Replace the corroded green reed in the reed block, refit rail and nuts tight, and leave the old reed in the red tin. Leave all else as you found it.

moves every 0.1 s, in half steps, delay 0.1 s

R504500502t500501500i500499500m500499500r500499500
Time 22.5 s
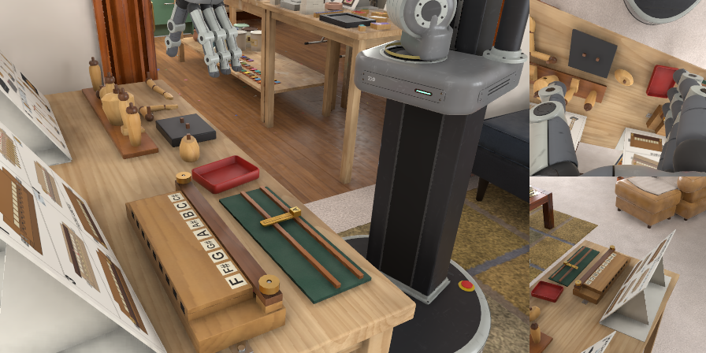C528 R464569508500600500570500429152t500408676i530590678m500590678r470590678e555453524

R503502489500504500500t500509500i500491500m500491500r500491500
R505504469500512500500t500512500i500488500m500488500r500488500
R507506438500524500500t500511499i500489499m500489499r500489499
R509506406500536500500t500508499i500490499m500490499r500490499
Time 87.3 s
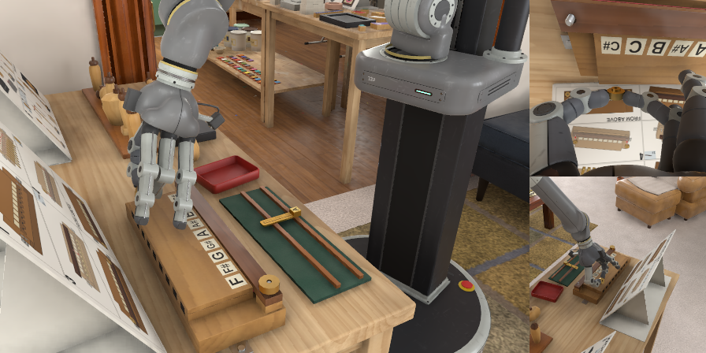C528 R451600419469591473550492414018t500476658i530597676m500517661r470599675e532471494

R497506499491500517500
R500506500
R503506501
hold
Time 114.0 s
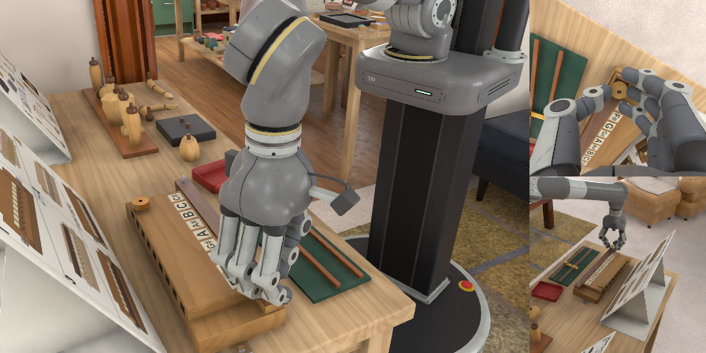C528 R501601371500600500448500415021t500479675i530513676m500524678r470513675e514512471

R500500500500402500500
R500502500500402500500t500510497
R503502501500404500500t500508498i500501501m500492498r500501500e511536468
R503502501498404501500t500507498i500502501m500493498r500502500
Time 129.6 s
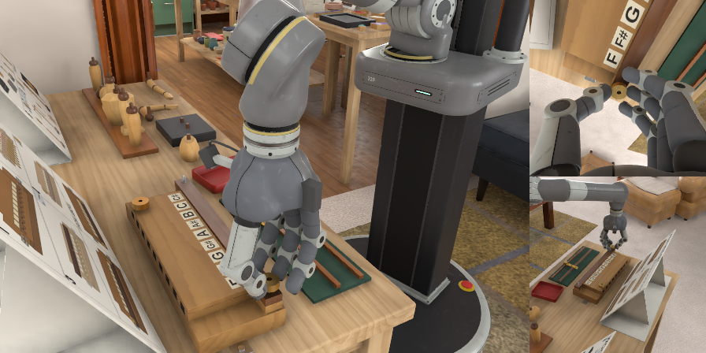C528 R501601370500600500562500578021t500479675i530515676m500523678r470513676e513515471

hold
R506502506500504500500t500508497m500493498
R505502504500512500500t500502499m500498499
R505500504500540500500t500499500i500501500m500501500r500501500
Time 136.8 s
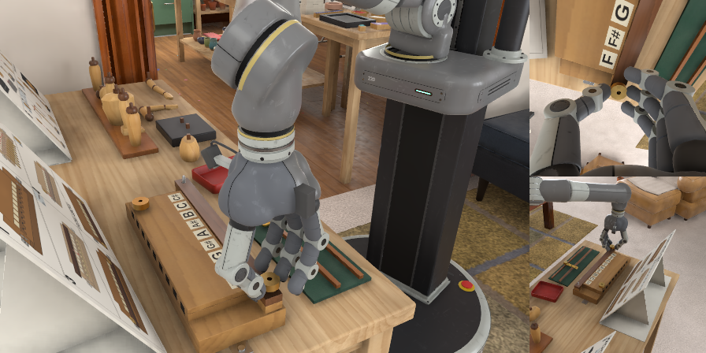C528 R501602370503600503572496569022t500477676i530518677m500523679r470517677e514516469

R503484505500520500500t500510496i500497499m500491497r500497499
R503484505500528500500t500511496m500490497e512528474
R500484504498538501500t500510497e509530472
R496484505500544500500t500508498r500499500
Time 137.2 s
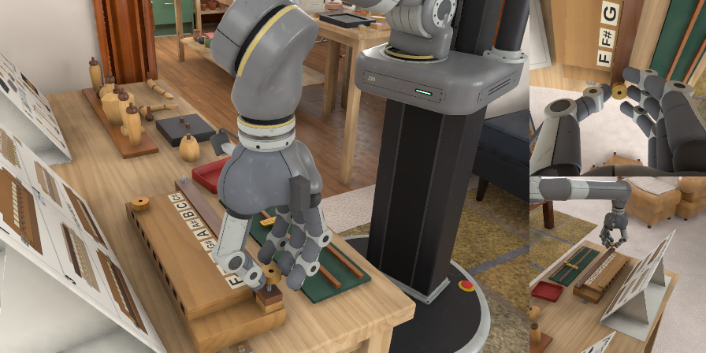C528 R501598370504600503583496555021t500479675i530515676m500524679r470515676e514515469

R475486506500534500500t500507498m500490497
R448494506500518500500t500505498i500501500r500501500
R430502507499508498500t500503499i500502501m500491497r500502501
R425504508t500502499i500503501m500492497r500503501
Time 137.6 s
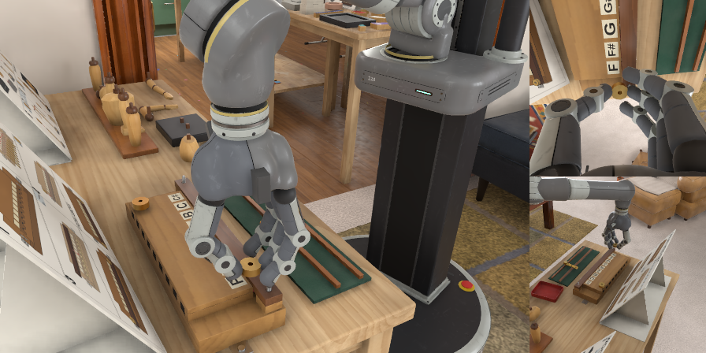C528 R492596370504600502593495536021t500479675i530515676m500524679r470515676e514515469

R435506509500502500500m500492498
R452514510m500492498
R472524512501500502500t500507498i500499500m500491497r500499500
R491532512t500509497i500497499m500490497r500498499
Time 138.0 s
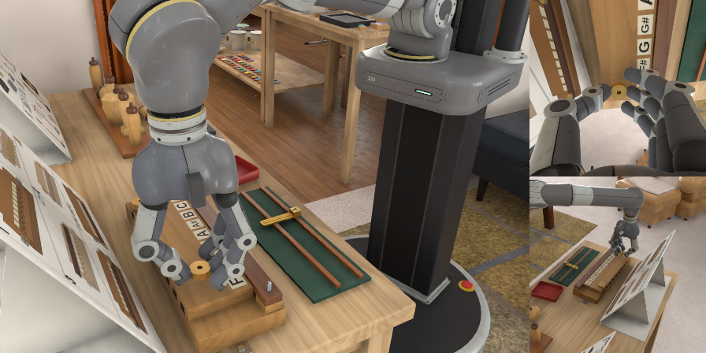C528 R478598370505600502594494535022t500478676i530518677m500523679r470517677e516521464

R503532512t500510497r500497499
R508524509t500508498r500498500
R509516511t500507498i500500501m500491497r500500501
Rt500504499i500501501r500501501
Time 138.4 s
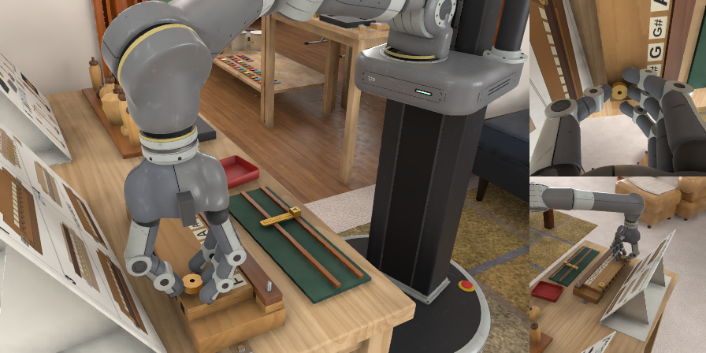C528 R476603370505600502594495535021t500479676i530515676m500524679r470515677e516525463

Rt500503499i500502501m500492498r500502501
Rt500501499i500502500r500502500
Ri500503500m500493498r500503500
Rt500501500i500501500m500497499r500501500
R516506511i500499500m500501500r500499500
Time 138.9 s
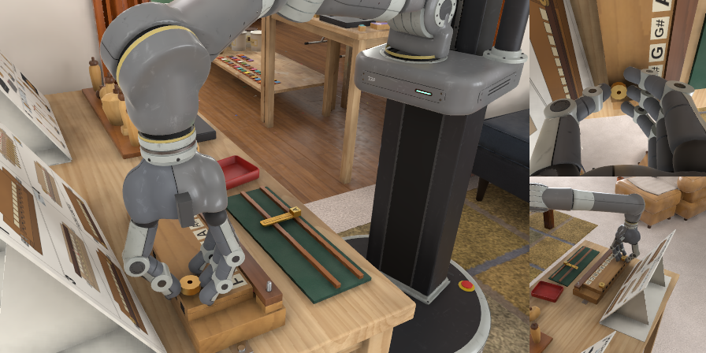C528 R475603370505600502594495534022t500477676i530517677m500523679r470517677e516525463

R519504512t500499500i500499500m500502500r500499500
R517502513t500498500i500502500m500503500r500502500
R514494512t500497500i500504500m500504500r500504500
R514486512t500493499i500509500m500507499r500510500
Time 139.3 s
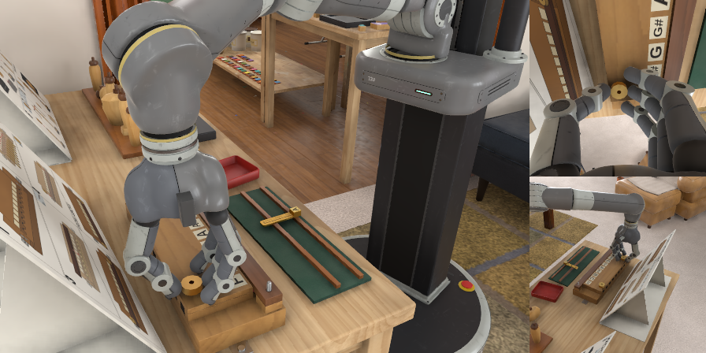C528 R476603370504600502594495534026t500476676i530517677m500526679r470517677e516524463

R518480517t500494500i500509501m500505500
R518474529500498500500t500495500m500500499r500507501e506514494
R519472540498498501500
R526478547498496501500i500502500
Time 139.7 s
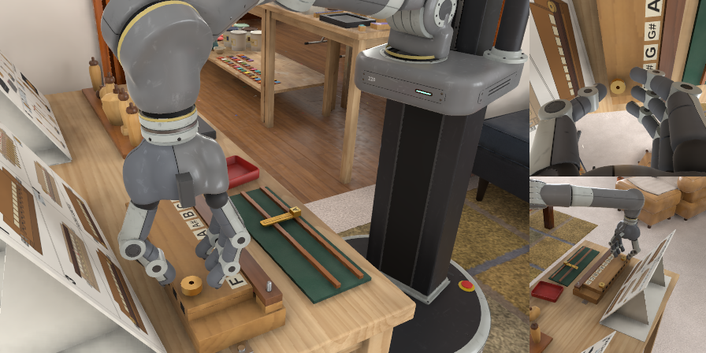C528 R476597372504600501594496534037t500471676i530527678m500531679r470527678e514520467

R529480552499494503500m500499500
R529480560499494503500
R528482562499494503500
R525486557499496503500e485498530
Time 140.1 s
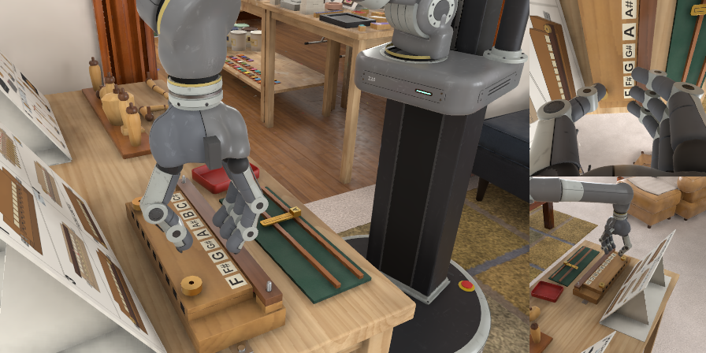C528 R481592383501600501592499538036t500469676i530528678m500529678r470528678e508509482

R521488546498496501500
R512494528
hold
hold
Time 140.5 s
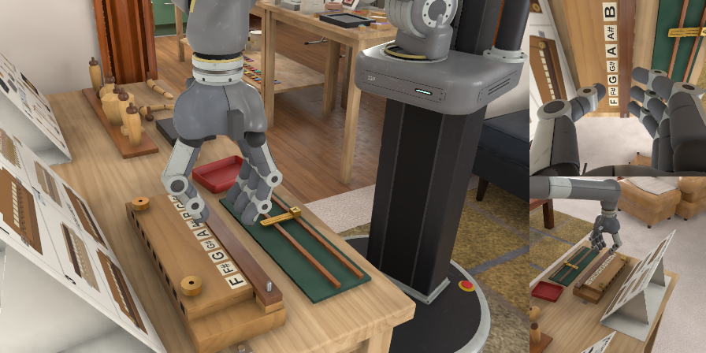C528 R485589393499600499591501541036t500469676i530529678m500529678r470528678e505504494

hold
Ri500501500r500501500
Rt500491503i500515504m500509503r500514503
Rt500471506i500544504m500529505r500545503
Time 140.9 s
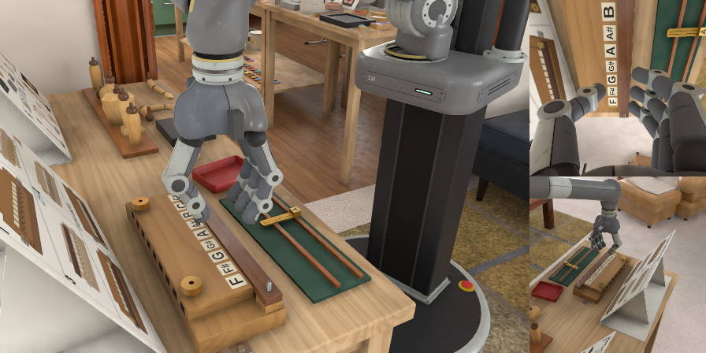C528 R485589392500600500591500541036t500469676i530529678m500529678r470528678e505504493

Rt500452503i500576490m500547502r500576490
Rt500449497i500570482m500550497r500577477
Rt500463495i500544481m500534495
Rt500480495i500517489m500517496
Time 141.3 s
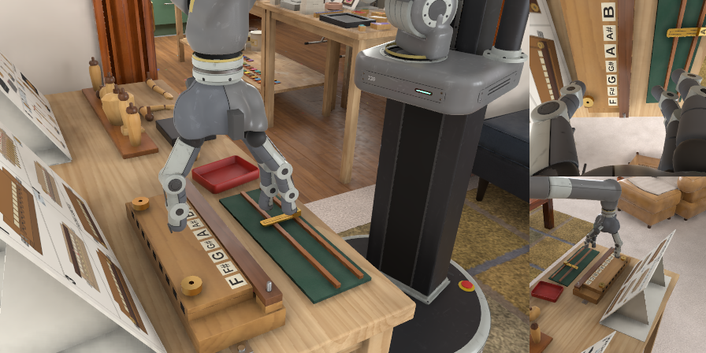C528 R485589392500600500591500541122t500428681i530600674m500574682r470600673e505504493

Rt500491497i500511491r500509493
Ri500510492
R503502505t500501499m500496500
R501508513t500510499m500488500
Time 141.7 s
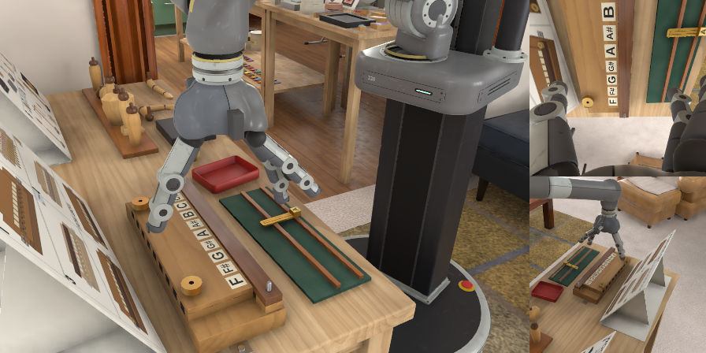C528 R485589392500600500591500541152t500409677i530621660m500590678r470624658e505504493

R498516524500498500500t500510499
R498522532500494500500t500510499m500490499
R499524533500494500500t500508499m500490499
R499522533500496500500t500507500m500489500
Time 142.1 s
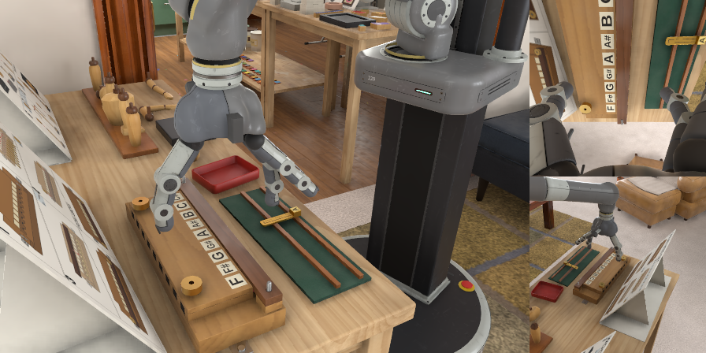C528 R484592397500600500590500543134t500419676i530624657m500577679r470625657e503504497

R497522534500496500500t500507500m500489500
R499522533500496500500t500507500m500488500
R500520528500496500500t500507500m500489500
R500512516t500508500m500488500
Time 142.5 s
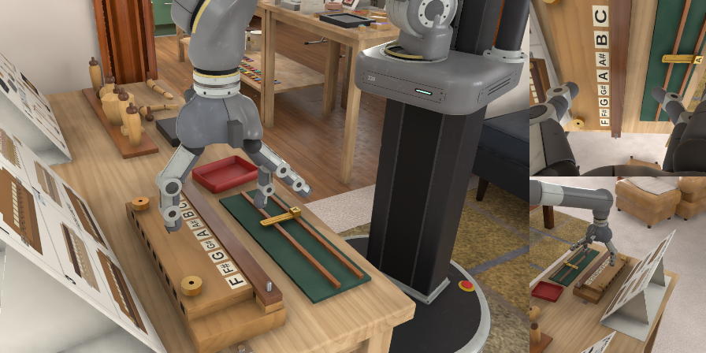C528 R483597404500600500589500546112t500428676i530624657m500563678r470625657e501504503

Rt500508500m500488500
R503502501t500509500m500488497
Rt500509499m500488490
Rt500510499m500487484
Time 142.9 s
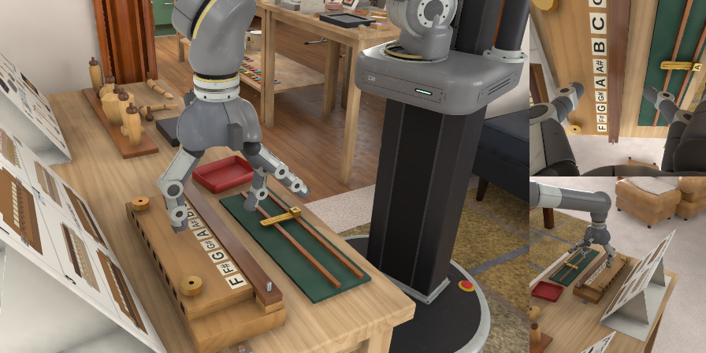C528 R483599405500600500588500547088t500437676i530624657m500548677r470625657e501505505

R502502503t500510500m500489486
Rt500510500m500490492
Rt500512493m500497497
R503502501t500512488m500496499
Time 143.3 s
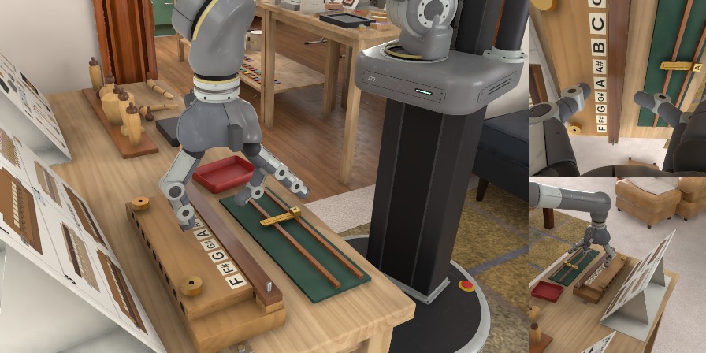C528 R483599406500600500588500547062t500447676i530624657m500532661r470625657e501505505

Rt500512484
Rt500512488
Rt500509493
Rt500499504i500499501m500496499r500499501
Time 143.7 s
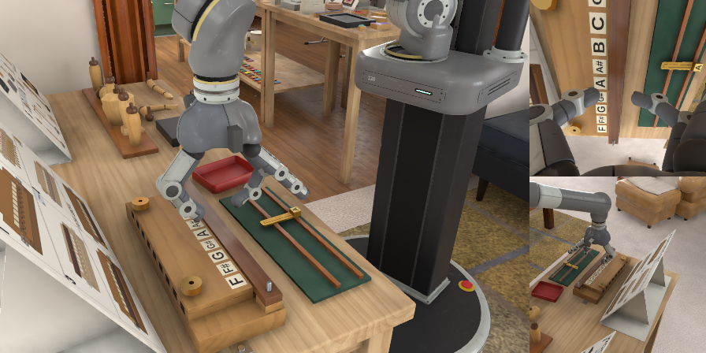C528 R483600406500600500588500547042t500464661i530624657m500529660r470625657e501505504

R504502502t500493505i500501499m500499500r500500499
Rt500499499m500501500
Rt500503496i500501499r500501499
Rm500501500
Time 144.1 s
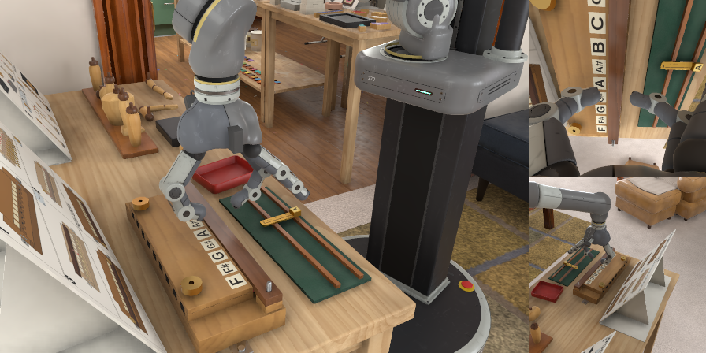C528 R483600406500600500588500547041t500463662i530624657m500527660r470623658e501505504

hold
R501502502t500503499
R501510502
R503520501t500502500e491542470
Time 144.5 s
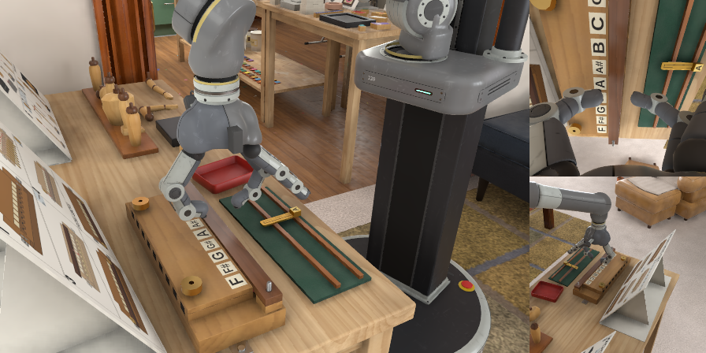C528 R483600406500600500588500547037t500468658i530625657m500528660r470625657e501505504

R504526502
R502526503
R503524501
R503522501
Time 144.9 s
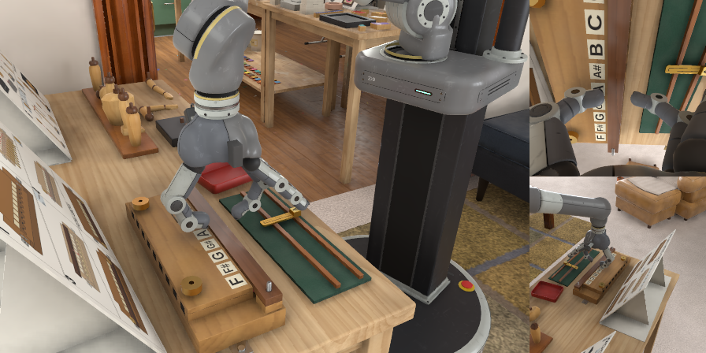C528 R483605406500600500588500547036t500469658i530625657m500528660r470625657e499509504

R503514501
hold
hold
hold
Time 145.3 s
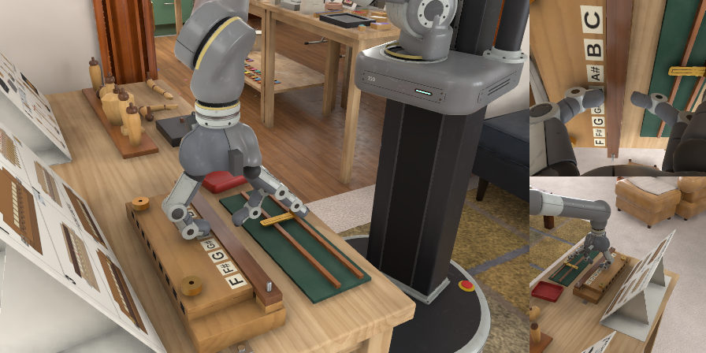C528 R483608405500600500588500547036t500469658i530625657m500528660r470625657e499510504

Rt500504500m500496500
Rt500512500m500488500
R502500503m500488500
Rt500510500m500494500
Rt500496500m500495500
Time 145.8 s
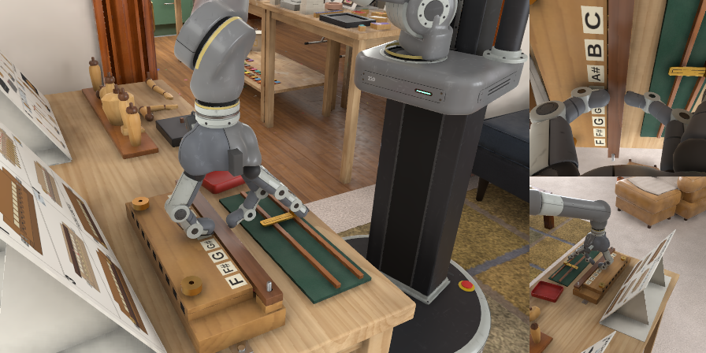C528 R483608405500600500588500547018t500477659i530625657m500519660r470625657e499510504

Rt500498497i500498502m500495497r500498502
Rt500502496i500493506m500490495r500493506
Rt500502497m500496497r500493506
R503498501t500506498i500492506m500494498r500492506
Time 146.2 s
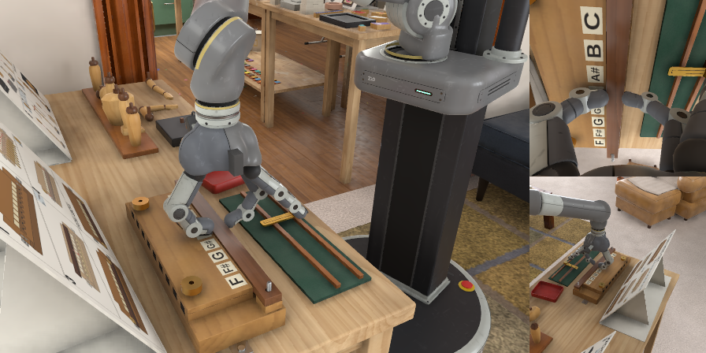C528 R483608406500600500588500547017t500475657i530621660m500516659r470621660e499510504

R503494501t500507498i500492506m500493497r500492506
R504486502499500498500i500492506m500492497r500492506
R502478503t500507497i500492505m500489495r500492505
R502472503t500508497i500494504m500488495r500494504
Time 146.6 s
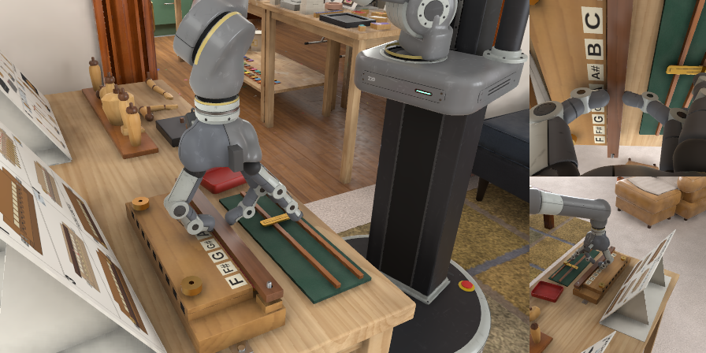C528 R483606406501600500588500547017t500476658i530612667m500517660r470612667e499509504

R503472501i500494503m500487494r500495503
R503474501t500509496i500494504m500486493r500494503
R501482502t500510495i500494503m500486492r500494503
R502494503i500494503m500485492r500494503
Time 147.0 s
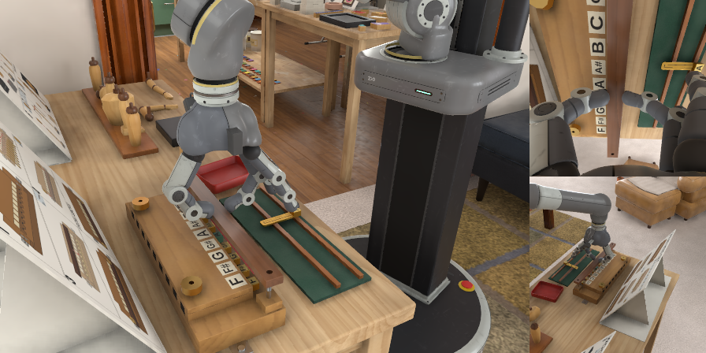C528 R483600406500600500588500547017t500476659i530604672m500516661r470604672e500506505

Ri500495502r500494503
Ri500495502r500494503
R500500500
R483500491
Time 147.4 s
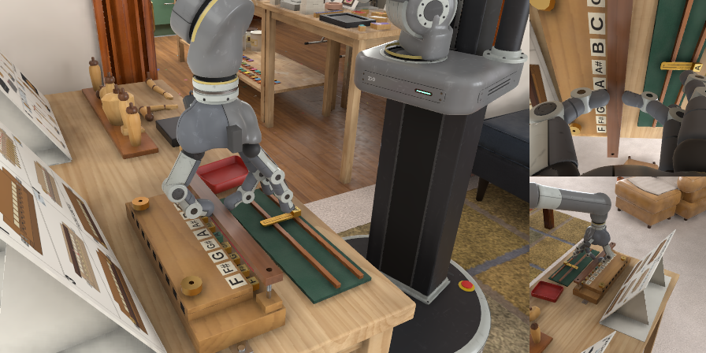C528 R483600406501600500588500547017t500476659i530597675m500516661r470597675e500505505

R466500483e498542445
R455502476i500498501m500485491r500498501e500550437
R451504476e503550431
R466516483e502550438
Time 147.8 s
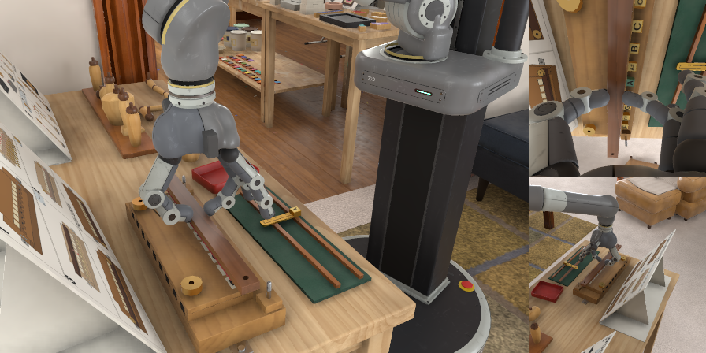C528 R474600401501600500588499547017t500476659i530595676m500516661r470595676e500509500

R486526492
R497528499
R501520502
R504510502
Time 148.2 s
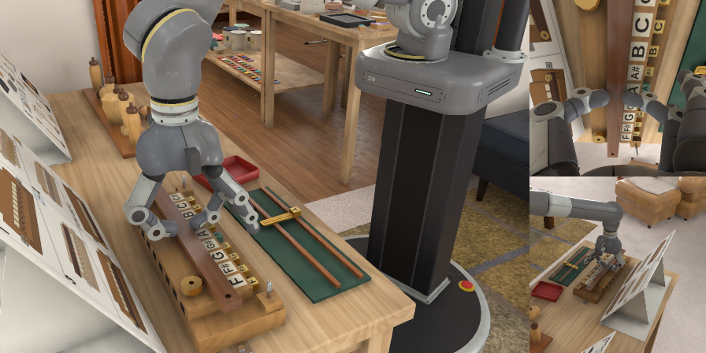C528 R471605399501600500588499547017t500476659i530595676m500516661r470595676e500513496

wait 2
Rt500505497m500492496
R504500502t500499500m500499500
R504498502t500498500m500501500
R504492502t500497500m500503500
R504478502t500496500i500502499m500506500r500502499
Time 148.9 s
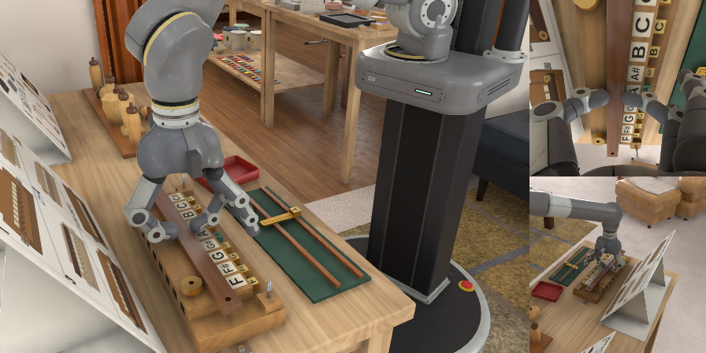C528 R471605399501600500588499547017t500475658i530595676m500516661r470594676e500513496

R502464503t500493500i500515492m500511500r500515492
R502458503t500496500i500520489r500517491
R504464502i500520488r500519488
R503478501i500515489r500516489
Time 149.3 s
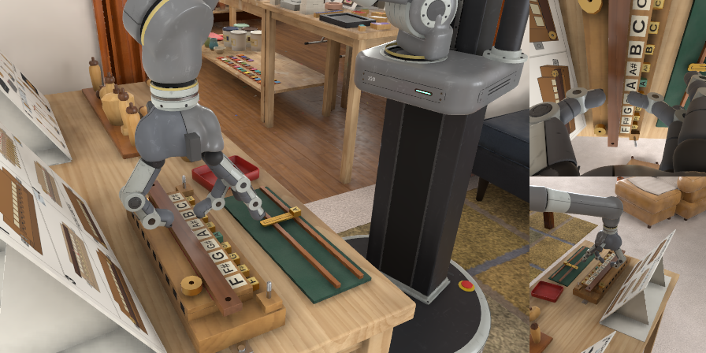C528 R471599399501600500588500547032t500470658i530607670m500526661r470606671e501509497

Ri500510492r500512490
Rt500501500r500508494
Ri500504497
R505500504498502501500t500505500m500495500r500502498
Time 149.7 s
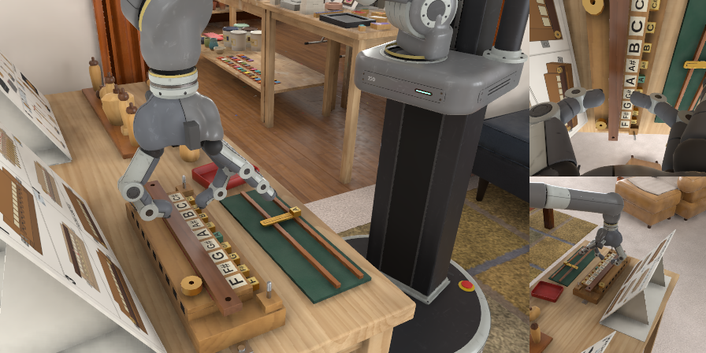C528 R471596399501600500588500547035t500470658i530622659m500528661r470622659e502508497

R509498507495516499500t500505500i500501499r500501499e493532481
R512498509491534496500m500494500e488532496
R515500514487552494500t500503500m500494500e486526511
R521500515483562494500t500503500m500495500e483522526
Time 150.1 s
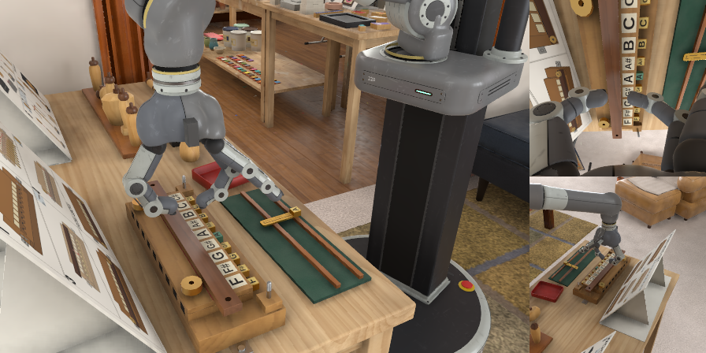C528 R472595400501600496594500535026t500474658i530623658m500523661r470625657e500508501

R524500516482566497500m500496499e485520533
R523500514481564500500t500504499
R523500512482560501500t500501499
R524502513482560501500t500501498i500502498m500496498r500498502e495508515
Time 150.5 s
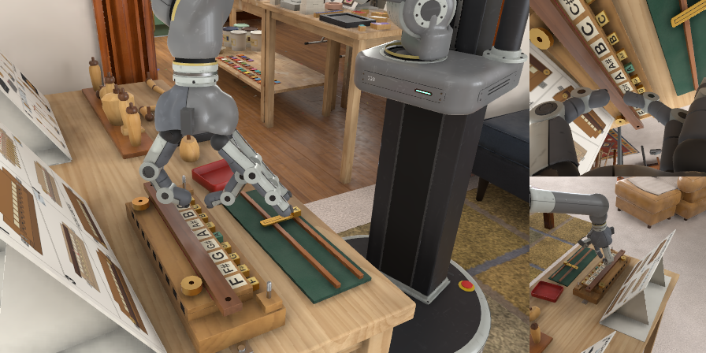C528 R476595402498598483599500486018t500477658i530622660m500518660r470625656e498507514

R523500512483558503500t500503500i500503497m500500501r500500501e497506507
R522500513485556507500t500503499i500502498m500496498r500498502e500500496
R523500512486554508500t500502501i500504496m500502501r500500499e498506489
R521508508486554508500i500505496e498508478
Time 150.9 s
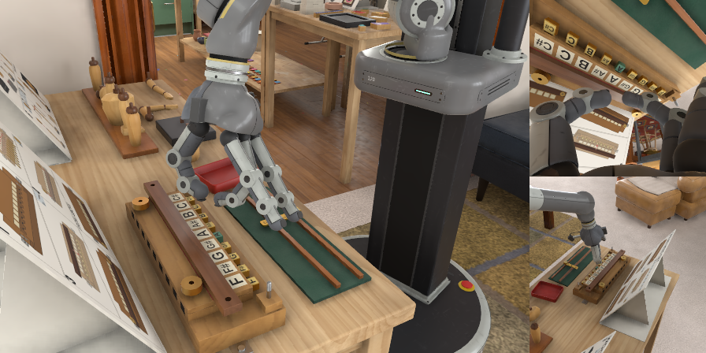C528 R480596404485595474583498445013t500479657i530621661m500516660r470624657e499503521

R516518507487556510500r500503497e500506458
R514524503490554511500r500503497e501508443
R504532500495536508500i500501499r500503497
R492538495498514504500r500503497
